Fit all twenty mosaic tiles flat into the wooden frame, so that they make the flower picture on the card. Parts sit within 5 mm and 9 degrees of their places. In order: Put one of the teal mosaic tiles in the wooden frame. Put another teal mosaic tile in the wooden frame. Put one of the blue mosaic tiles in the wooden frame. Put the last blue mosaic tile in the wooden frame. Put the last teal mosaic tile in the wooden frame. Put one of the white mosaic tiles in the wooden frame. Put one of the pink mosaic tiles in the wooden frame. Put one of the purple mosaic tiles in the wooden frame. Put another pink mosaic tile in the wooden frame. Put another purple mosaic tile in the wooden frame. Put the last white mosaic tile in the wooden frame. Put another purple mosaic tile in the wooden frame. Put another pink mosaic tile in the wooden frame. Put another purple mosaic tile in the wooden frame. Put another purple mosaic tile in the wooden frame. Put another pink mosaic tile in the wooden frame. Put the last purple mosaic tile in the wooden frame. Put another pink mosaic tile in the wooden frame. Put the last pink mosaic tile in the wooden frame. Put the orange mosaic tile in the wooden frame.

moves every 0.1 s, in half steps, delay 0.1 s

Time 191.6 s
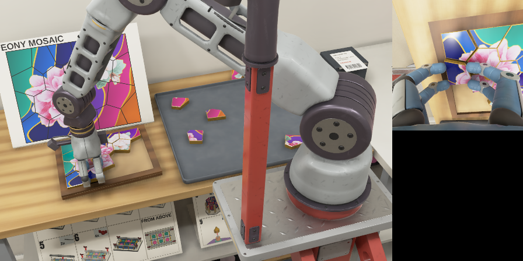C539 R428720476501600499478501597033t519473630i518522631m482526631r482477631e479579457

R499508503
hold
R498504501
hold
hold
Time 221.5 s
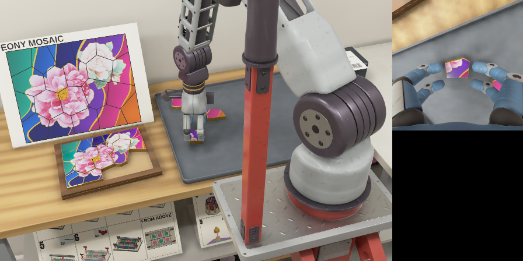C539 R495718517500600500507500600051t518467633i518533633m482533632r482466632e516567489

R502518499
R502524499499500498500
R500520500
R498514501
R500510500
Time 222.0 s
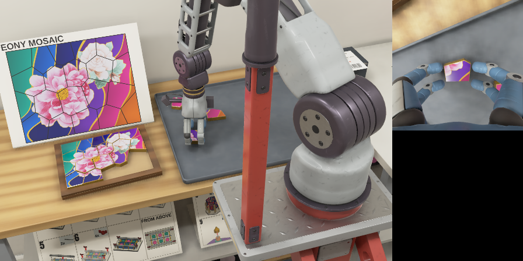C539 R495722516500600500507500600051t518467633i518533633m482533632r482466632e514570491

hold
hold
hold
Rt500503498i500497498m500497498r500504498
Rt500505498i500495498m500495498r500505498
hold
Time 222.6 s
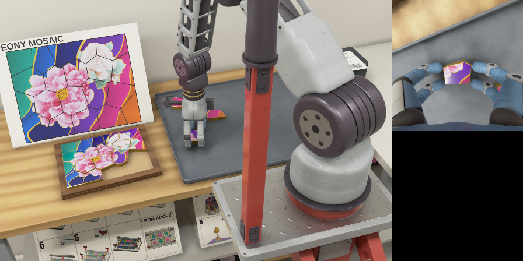C539 R495724516500600500507500600050t518467633i518533632m482533632r482467632e514571492

Rt500498501i500501500m500496500r500504500
Rt500498501i500501500m500499500r500501500
Rt500501500i500497499m500496499r500504499
Rt500503499i500494498m500494498r500506498
hold
Rt500503498
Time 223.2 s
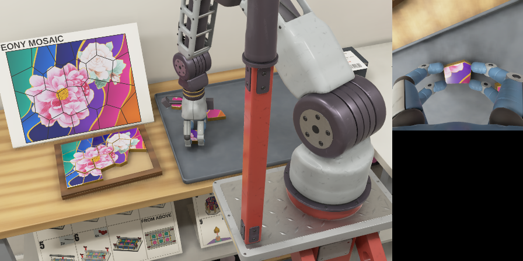C539 R495723517500600500507500600044t518469632i518530630m482528630r482471630e514570492

Rr500506498
Ri500496499m500494498r500507498
Rt500503499i500495498m500493497r500508497
Rt500504499i500494498m500492497r500509497
R500500500i500493498m500491497
R500496500
R500488500
R500480500
R495474498501504502500
R484472498501508502500
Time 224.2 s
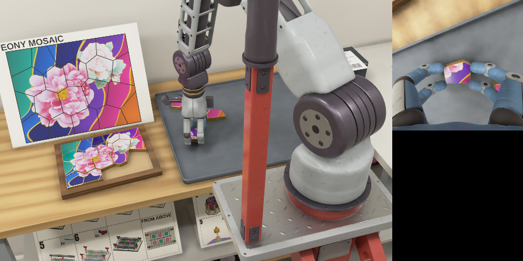C539 R495721517500600500507500600044t518470631i518529630m482528630r482471630e514569491

R467472495500516500500
R448476490499526498500
R432482484500534500500
R421490478500540500500
R419496470498542501500
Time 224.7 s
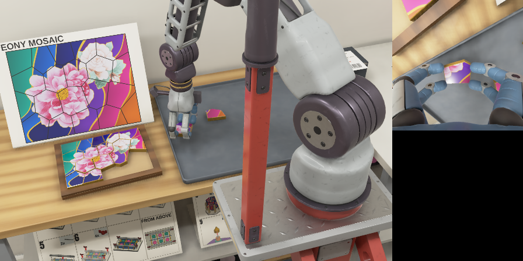C539 R485715515500600500525500597044t518470631i518529630m482528630r482471630e511565485

R420498465498544501500
R424500461501544502500
R426500454500542500500
R428500450500542500500
R429502448500544500500
